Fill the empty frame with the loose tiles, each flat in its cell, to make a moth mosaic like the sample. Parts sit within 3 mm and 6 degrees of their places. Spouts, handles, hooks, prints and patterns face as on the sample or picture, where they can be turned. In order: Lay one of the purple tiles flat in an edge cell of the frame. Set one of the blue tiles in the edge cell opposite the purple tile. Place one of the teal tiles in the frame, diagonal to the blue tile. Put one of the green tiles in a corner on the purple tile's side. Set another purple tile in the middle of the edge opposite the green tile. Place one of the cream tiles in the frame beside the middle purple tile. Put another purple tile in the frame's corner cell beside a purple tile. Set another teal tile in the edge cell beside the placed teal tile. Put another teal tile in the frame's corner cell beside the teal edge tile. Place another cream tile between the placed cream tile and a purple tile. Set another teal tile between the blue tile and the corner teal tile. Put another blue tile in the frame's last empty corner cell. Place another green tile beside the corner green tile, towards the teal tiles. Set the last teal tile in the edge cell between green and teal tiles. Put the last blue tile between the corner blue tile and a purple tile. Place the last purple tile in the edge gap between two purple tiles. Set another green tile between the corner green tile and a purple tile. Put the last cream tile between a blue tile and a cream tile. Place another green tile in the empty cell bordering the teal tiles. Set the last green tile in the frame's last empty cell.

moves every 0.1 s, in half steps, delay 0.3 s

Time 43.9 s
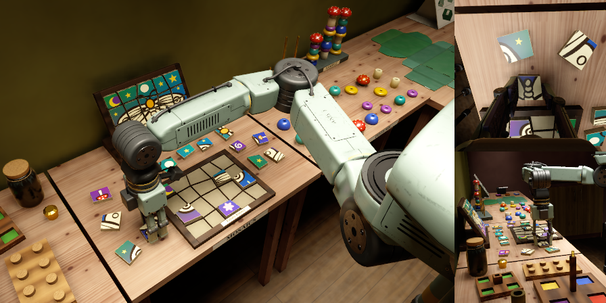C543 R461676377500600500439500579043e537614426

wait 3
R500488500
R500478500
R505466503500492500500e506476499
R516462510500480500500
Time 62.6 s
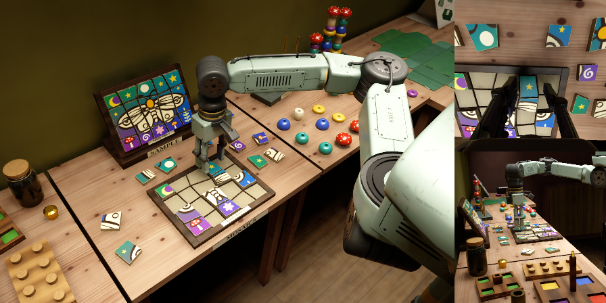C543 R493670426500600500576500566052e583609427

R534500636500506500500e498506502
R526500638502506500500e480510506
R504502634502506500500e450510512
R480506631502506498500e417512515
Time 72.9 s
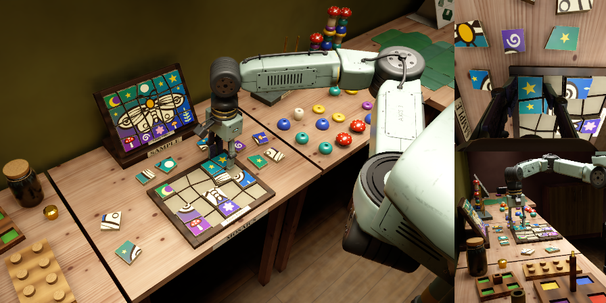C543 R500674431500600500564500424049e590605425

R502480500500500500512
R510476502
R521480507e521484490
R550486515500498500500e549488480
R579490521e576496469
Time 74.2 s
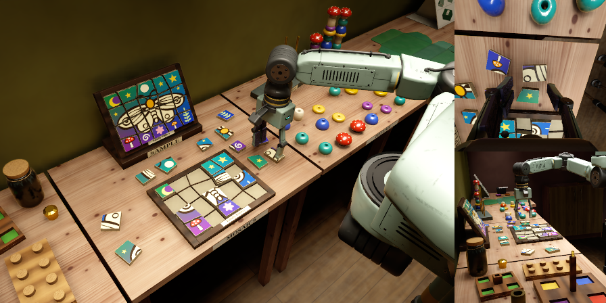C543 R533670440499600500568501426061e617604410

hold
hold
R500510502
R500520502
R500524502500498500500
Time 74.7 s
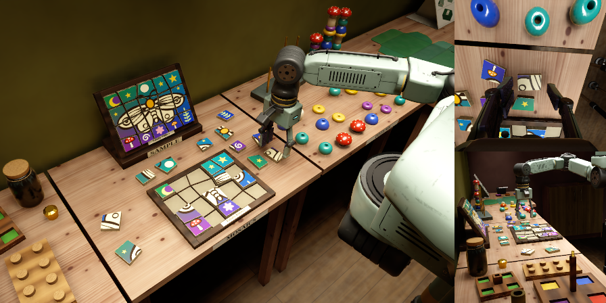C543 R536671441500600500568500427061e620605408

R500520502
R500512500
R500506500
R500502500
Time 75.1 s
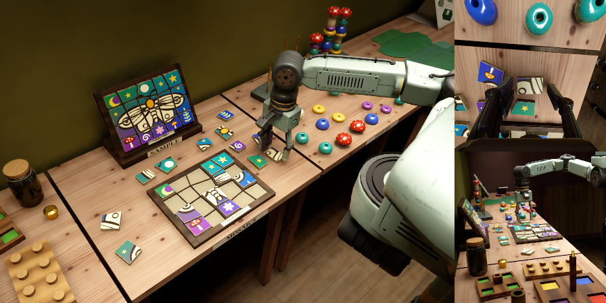C543 R536675441500600500569500427060e620607409

hold
R500500500500500500483
hold
hold
hold
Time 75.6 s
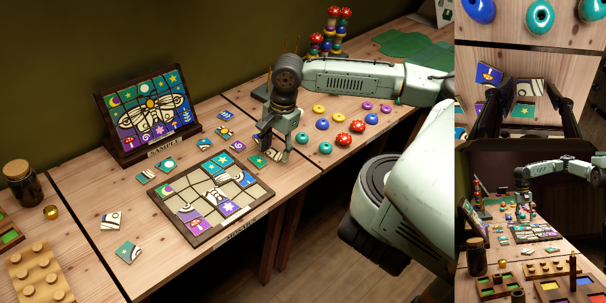C543 R536676441500600500569500427061e620608409

hold
hold
R500500500500500500493
R500500500500500500504
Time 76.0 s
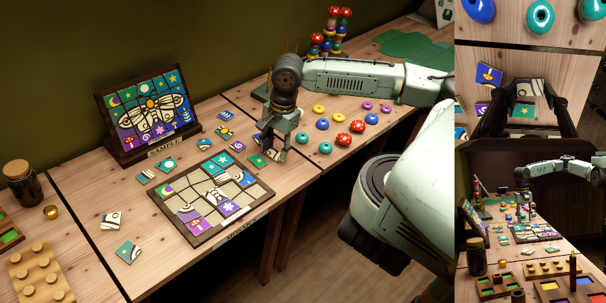C543 R536676441500600500569500427048e620608409

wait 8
R502500500
hold
hold
hold
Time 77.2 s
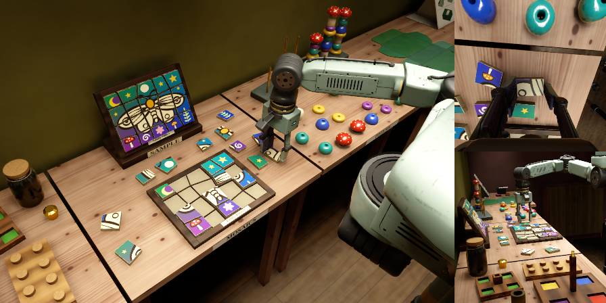C543 R536676441500600500569500427048e620608409

R500490500
R498478500
R497466497500494500500
R491460492500482500500e494476499
R478464479500458500500
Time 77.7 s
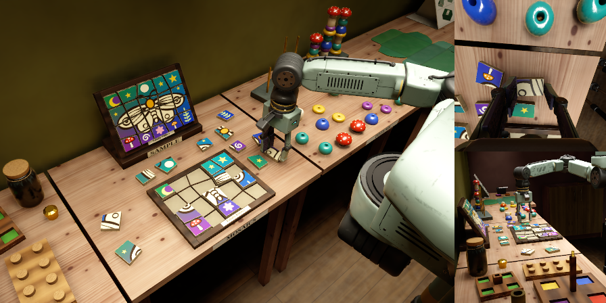C543 R536675441500600500569500427048e620607409

R463472463500434500500
R454484455500416500500
R449490450500406500500e470508524
R448496448500402500500e464508527
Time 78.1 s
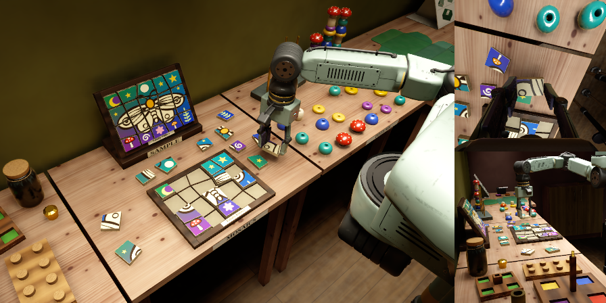C543 R533667438500600500582500443048e619604409

R448500448500402500500e461512529
R450500448498404500500e461514529
R448500448498402500500e457514530
R448500448500402500500e449516530
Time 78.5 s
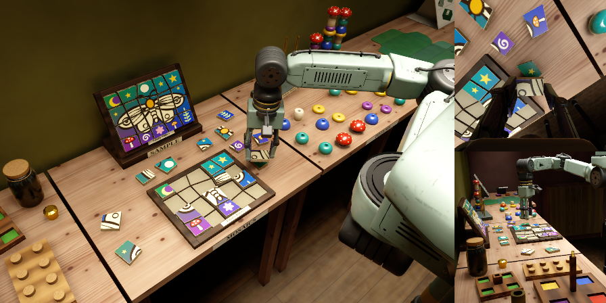C543 R523666428500600500600500505048e613605414

R448500448500402502500e447514528
R450500448500404502500
R448500448500402500500
R449500450500404500500
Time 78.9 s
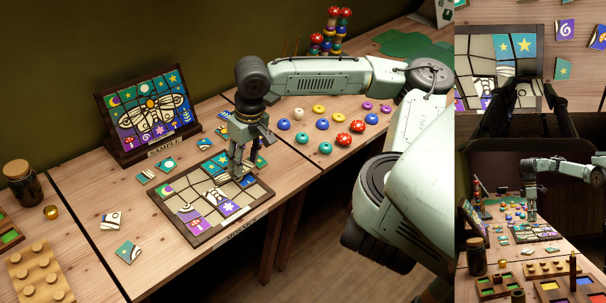C543 R512666417500600500573500568048e604608420

R449500450498404500500e434514523
R448502448498402502500e433508518
R448506448500404502500
R453512451500410500500
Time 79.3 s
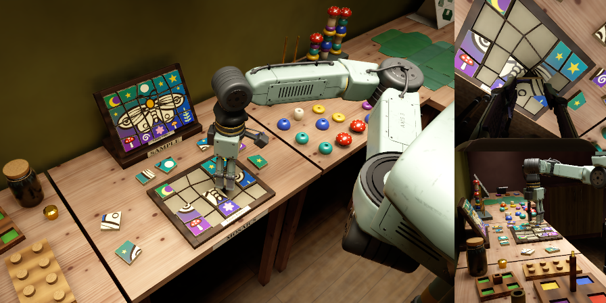C543 R502666407500600500513500599048e591612425

R458514458500418500500
R469514471500444500500
R483510484500468502500
R495504495500488502500
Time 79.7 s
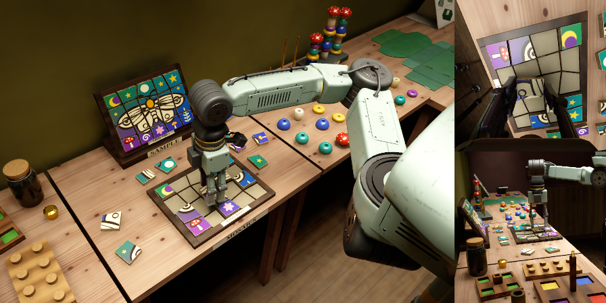C543 R492667396500600500449500586048e577614429

Re500492498
R500500500
hold
R500500500500500500500
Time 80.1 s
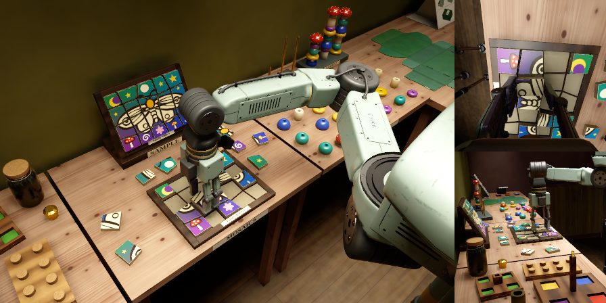C543 R488669393499600500432500573048e571617430

R500506500
R500512500
R500514500
R500512500
R500508500
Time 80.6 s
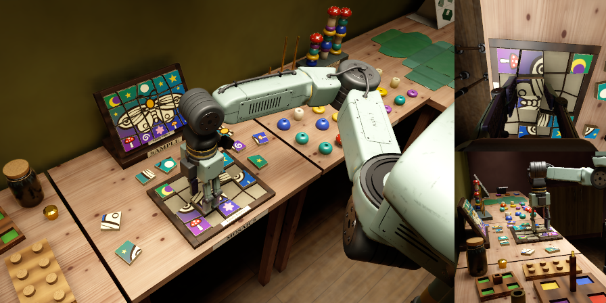C543 R488669393500600500432500573048e571616430

R500506500500500500510
R500504500500500500506
hold
hold
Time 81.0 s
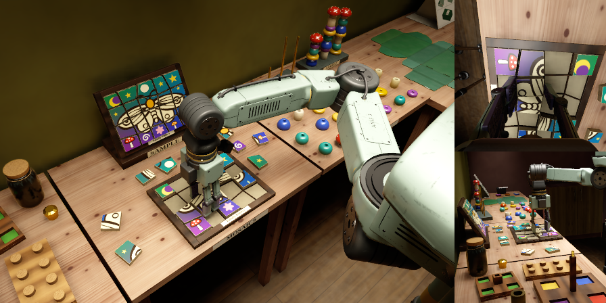C543 R488672393500600500432500573048e571618430

hold
hold
R500490500
R502480502500502500500
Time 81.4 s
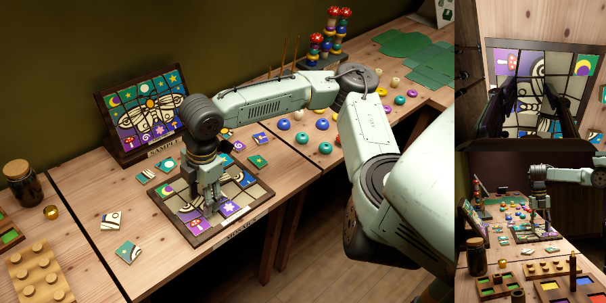C543 R488672393500600500432500573054e571618430

R500480508500508500497
R500488520500518500500
R498494547500542500500
R498496575500566500500
R499498598500584500500e529490496
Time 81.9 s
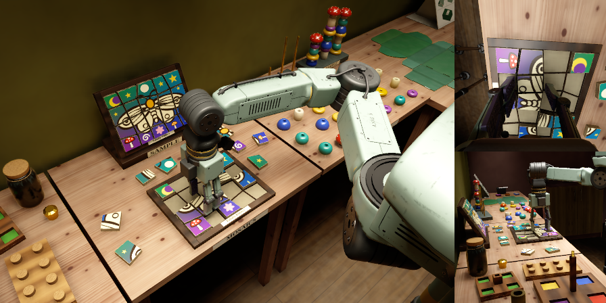C543 R489669394500600500434500575054e571616430

R500498606500592500500e526482495
R499498610502596500500
R499500610502596500500
R499502608500596500500e504496499
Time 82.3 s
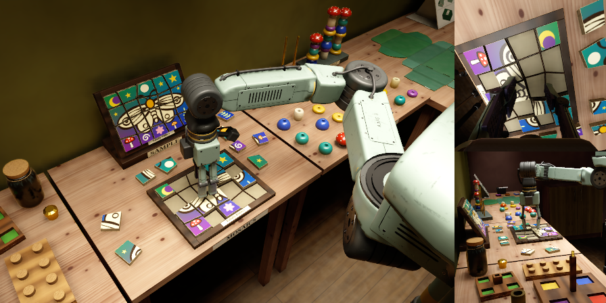C543 R488669408500600499470501595051e576616429

R499504608500596500500e498492500
R497508602502590500500e487494501
R497510589502578498500e487498501
R499508563502556500500
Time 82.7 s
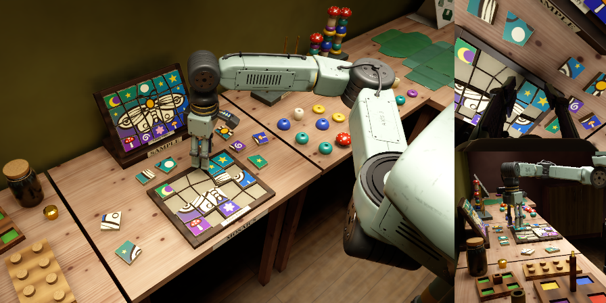C543 R488669430500600499537501593051e578614429

R499506533502530500500
R499504512502512500500
hold
hold
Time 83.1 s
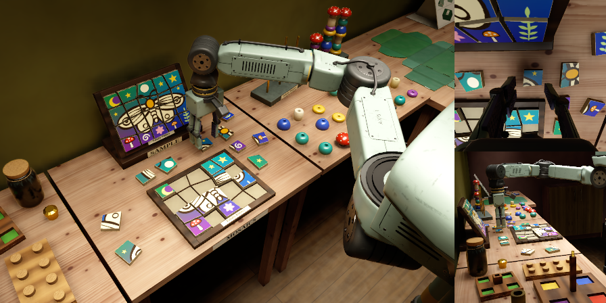C543 R488670448500600499580501559051e576613429

hold
R498510500
R497520497
R497526497
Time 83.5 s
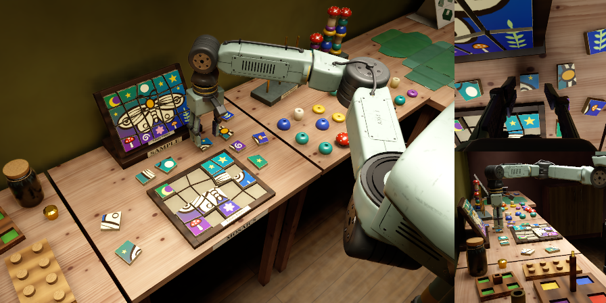C543 R488671450500600500584500555051e576614429

R498520500
R500512500
R500508500
hold
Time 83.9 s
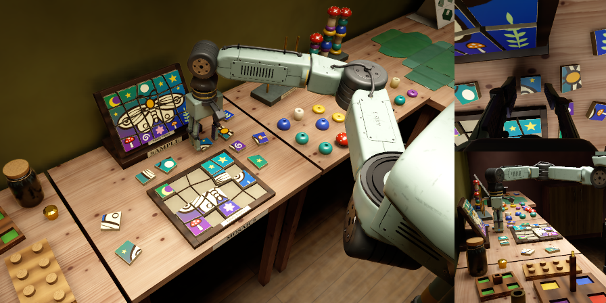C543 R487674450500600500583500555051e576616429

hold
R500500500500500500483
hold
hold
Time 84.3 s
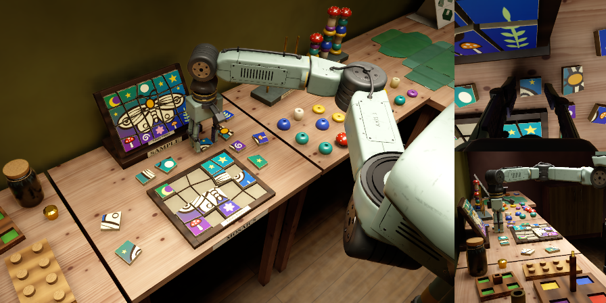C543 R487676450500600500583500555051e575617429

hold
hold
hold
R500500500500500500493
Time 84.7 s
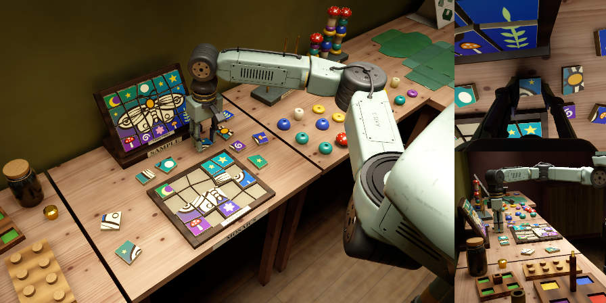C543 R487676450500600500583500555039e575617429

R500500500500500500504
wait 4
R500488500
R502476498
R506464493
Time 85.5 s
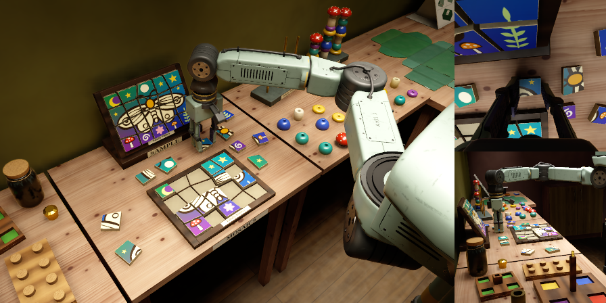C543 R487676450500600500583500555039e575617429

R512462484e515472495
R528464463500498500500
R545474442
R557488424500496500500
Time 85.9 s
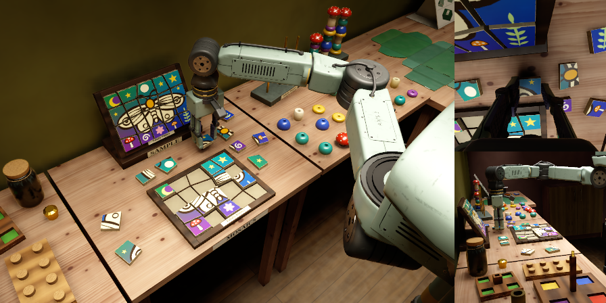C543 R488671449500600500583500555039e576615429

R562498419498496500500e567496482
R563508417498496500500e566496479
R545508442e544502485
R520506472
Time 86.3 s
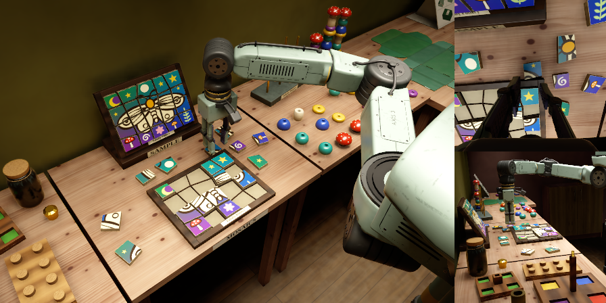C543 R498666436499600501582500557033e586611427

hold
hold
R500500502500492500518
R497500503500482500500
